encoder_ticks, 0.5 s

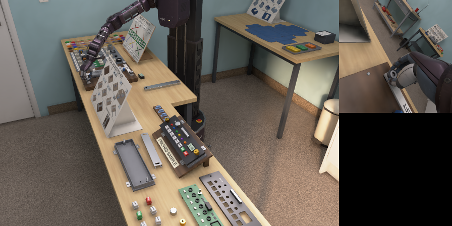R joints 62 31 -80 50 54 -37 33, 663 -222 825, 3 2 -100, 100 -1 3, 22, tips 13 23 105, 21 57 106, 4 57 106, -9 35 48, -18 32 46. Torso joints 704. Base. Camera 1732 1240 1707, -66 -50 -55, -60 80 0
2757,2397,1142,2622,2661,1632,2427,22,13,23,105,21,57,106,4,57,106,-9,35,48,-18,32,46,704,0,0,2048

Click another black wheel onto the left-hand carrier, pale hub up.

2754,2384,1145,2595,2672,1643,2409,7,15,46,96,19,48,104,4,46,101,-9,35,48,-17,32,46,704,0,0,2048
